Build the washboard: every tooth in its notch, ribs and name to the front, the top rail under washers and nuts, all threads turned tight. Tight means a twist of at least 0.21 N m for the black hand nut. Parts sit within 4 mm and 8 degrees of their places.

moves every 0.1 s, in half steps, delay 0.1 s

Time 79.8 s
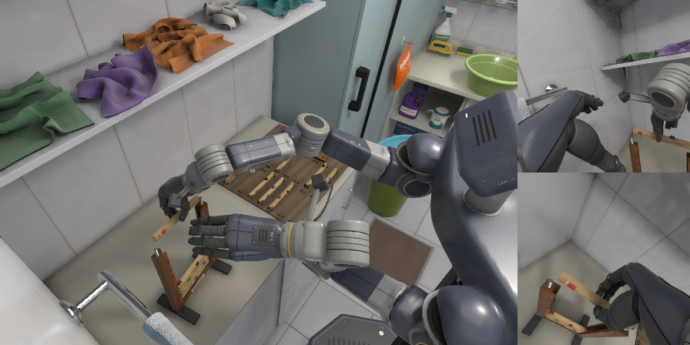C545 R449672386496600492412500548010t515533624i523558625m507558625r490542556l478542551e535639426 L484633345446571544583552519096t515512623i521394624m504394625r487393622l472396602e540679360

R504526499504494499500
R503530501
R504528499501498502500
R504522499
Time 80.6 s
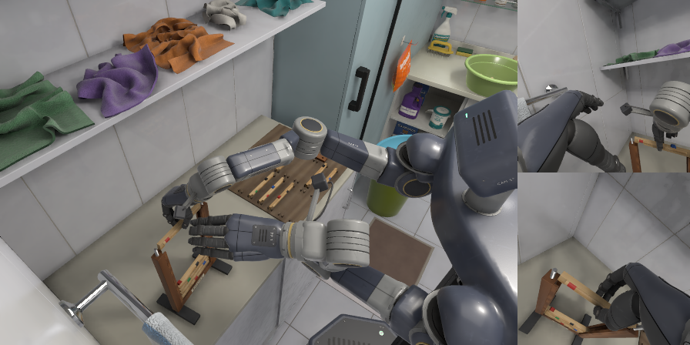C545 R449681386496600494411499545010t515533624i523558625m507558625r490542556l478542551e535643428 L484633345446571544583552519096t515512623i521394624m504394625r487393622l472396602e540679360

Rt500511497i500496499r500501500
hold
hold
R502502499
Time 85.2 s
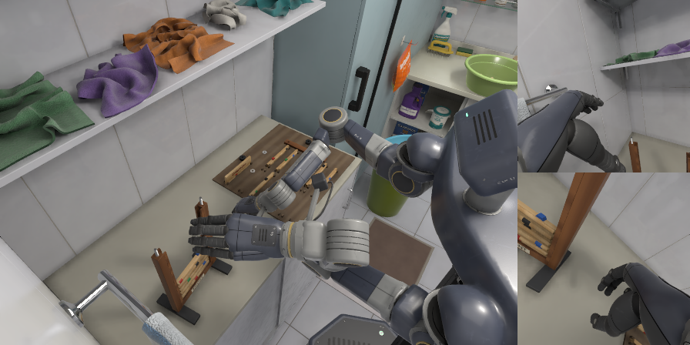C545 R492736427499600500414499551038t515520625i524573625m506573625r490540566l479539560e563663470 L484633346446571544583552519096t515512623i521394624m504394625r487393622l472396602e540679360

R541512594e578494539
R541510594500504500500e578490533
R539510596e578490527
R539510596500504500500e573492520
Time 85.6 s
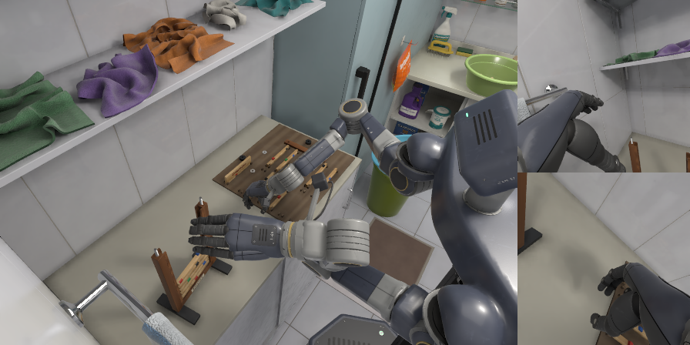C545 R501739448499600500415499553038t515520625i524573625m506573625r490540566l479539560e581661479 L484633346446571544583552519096t515512623i521394624m504394625r487393622l472396602e540679360

R541510596e569486515
R541512594500502500500e561486510
R541510594502504499500
R539510596
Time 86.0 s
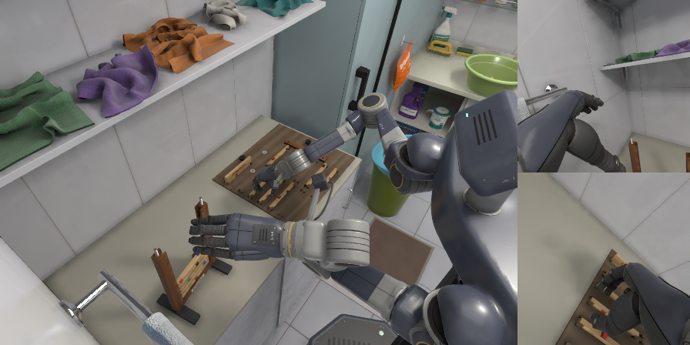C545 R509742470499600500416500555038t515520625i524573625m506573625r490540566l479539560e597658483 L484633346446571544583552519096t515512623i521394624m504394625r487393622l472396602e540679360

R539510594500504500500e543484501
R541512594e536480500
R541510594500504500500e527484499
R541510594e516486498
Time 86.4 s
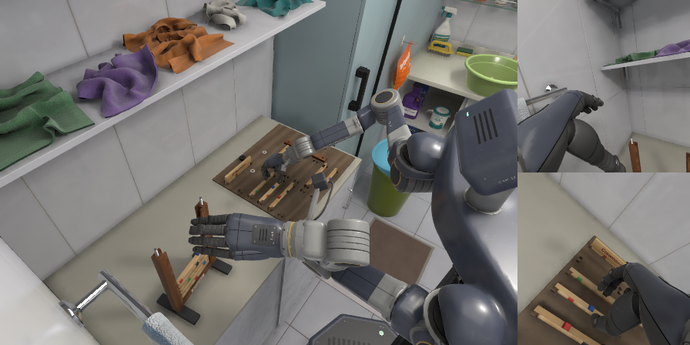C545 R518745492500600500418500557038t515520625i524573625m506573625r490540566l479539560e608655483 L484633346446571544583552519096t515512623i521394624m504394625r487393622l472396602e540679360

R541510594500502500500e508488499
R539510596502504499500e513506500
R539510596e521532499
R541512594500502500500e523542498
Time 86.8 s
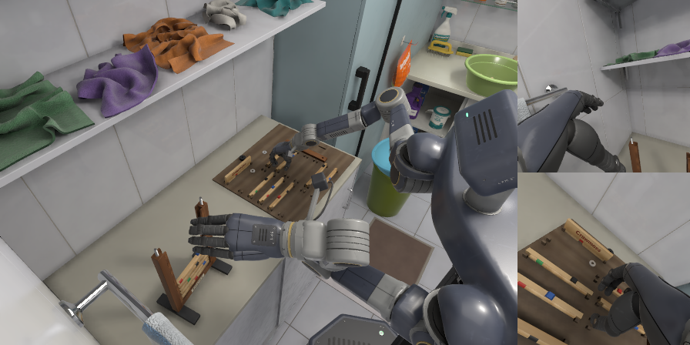C545 R525747511500600500419500559038t515520625i524573625m506573625r490540566l479539560e612653483 L484633346446571544583552519096t515512623i521394624m504394625r487393622l472396602e540679360

R539510590500502500500
R537512584502504499500
R530518564
R519520540
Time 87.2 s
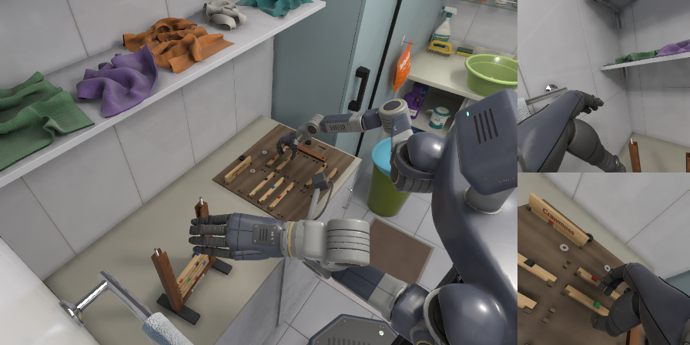C545 R534751533501600500421501561038t515520625i524573625m506573625r490540566l479539560e616664482 L484633346446571544583552519096t515512623i521394624m504394625r487393622l472396602e540679360

R509512518
hold
hold
hold
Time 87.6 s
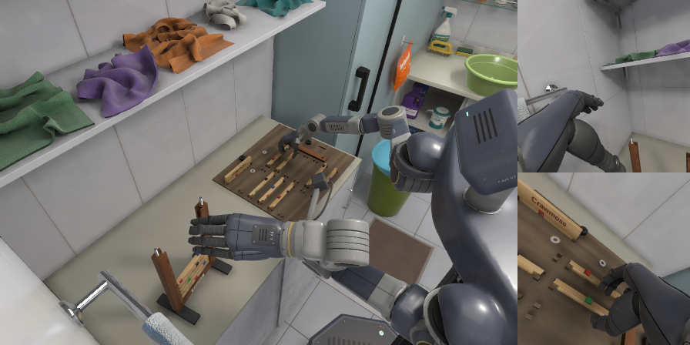C545 R536753537501600500421501561038t515520625i524573625m506573625r490540566l479539560e616670481 L484633346446571544583552519096t515512623i521394624m504394625r487393622l472396602e540679360

hold
hold
R501498496
hold
R501496496
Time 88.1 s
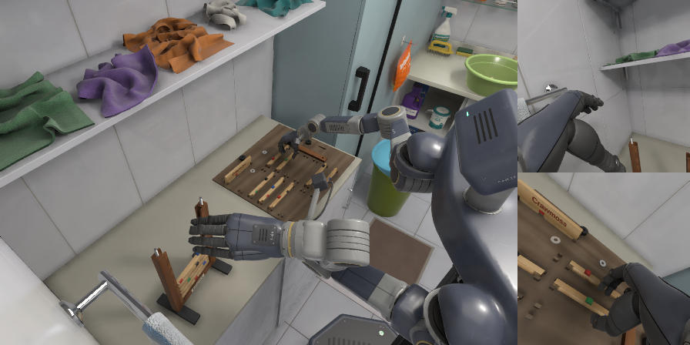C545 R536753537501600500421500561038t515520625i524573625m506573625r490540566l479539560e616669481 L484633346446571544583552519096t515512623i521394624m504394625r487393622l472396602e540679360

hold
hold
hold
R501512497t500506500i500495500m500495500
R499528498
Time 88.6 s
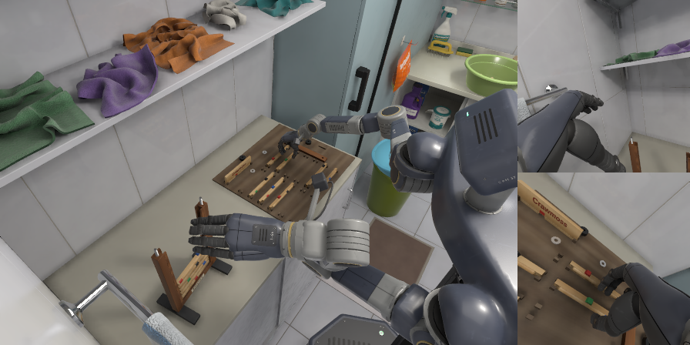C545 R536753537501600500421500561038t515520625i524573625m506573625r490540566l479539560e616669481 L484633346446571544583552519096t515512623i521394624m504394625r487393622l472396602e540679360

R499532498i500495500m500495500e488524496
R501526497t500505500i500495500m500495500e489520498
R501518497501500502500t500504500i500495500m500495500e491516499
R501512497t500505500i500495500m500495500
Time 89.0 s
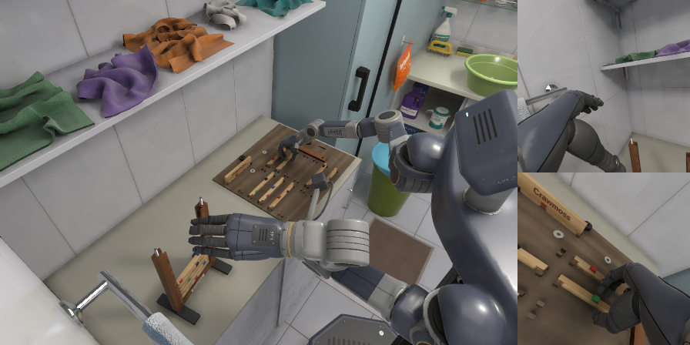C545 R536759537501600500421501561027t515526625i524568625m506568625r490540566l479539560e614674481 L484633346446571544583552519096t515512623i521394624m504394625r487393622l472396602e540679360

R501506497500500500500t500505500i500495500m500495500
Rt500505500i500495500m500495500
Rt500505500i500495500m500495500
Rt500500499i500495500m500495500
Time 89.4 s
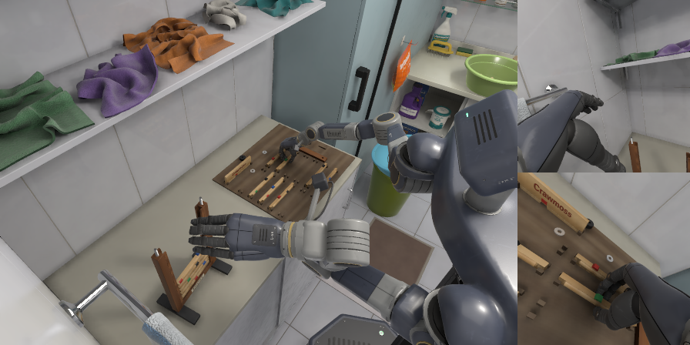C545 R535762537500600500421500561015t515531625i524562625m506561625r490540566l479539560e613675480 L484633346446571544583552519096t515512623i521394624m504394625r487393622l472396602e540679360

Rm500499500
Rt500507498i499498499m500498499
Rt501513497i499498499m500497498r500500498l500500498
R503498497t501516496i499496498m500495497r500500497
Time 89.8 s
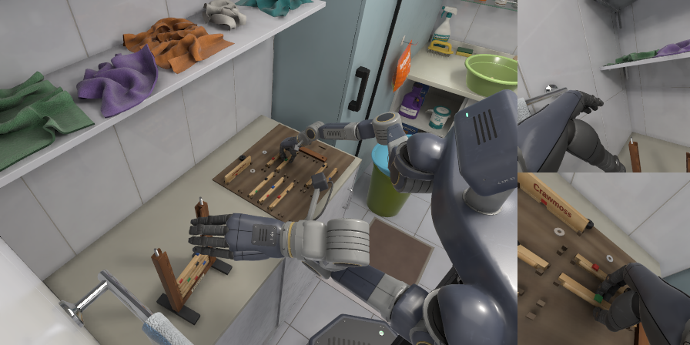C545 R535762537500600500421500561012t515531624i524558626m506558626r490540566l479539560e613675480 L484633346446571544583552519096t515512623i521394624m504394625r487393622l472396602e540679360

Rt501513496i499495498l501500497
Rt501512497r500500497
Rr500500497l501501497
hold
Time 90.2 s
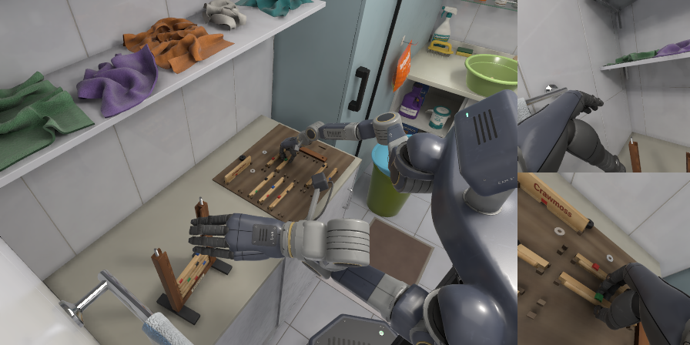C545 R536762537500600500421500561010t515534624i524559625m507559625r490540563l479539557e613675480 L484633346446571544583552519096t515512623i521394624m504394625r487393622l472396602e540679360

R501496497r500500497l500500498
R501490497l500500498
R498472494r500501497l500500498
R494452489
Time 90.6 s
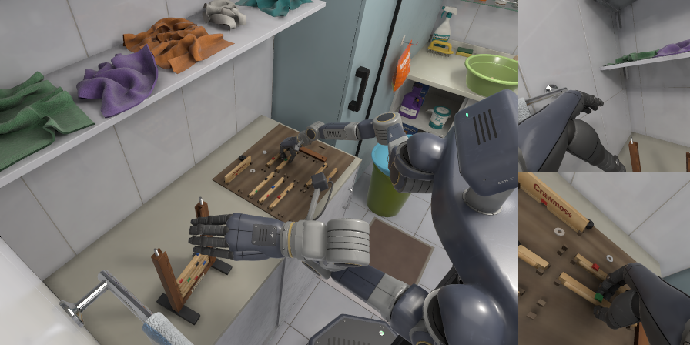C545 R535761537500600500421500561010t515534625i524559625m507559625r490540560l479540554e613675481 L484633346446571544583552519096t515512623i521394624m504394625r487393622l472396602e540679360

R481436471r500501498l500501498
R469430450498498501500e495434510
R457430435498496501500e488426507
R453432430498496501500r499501499l500501499e478430504
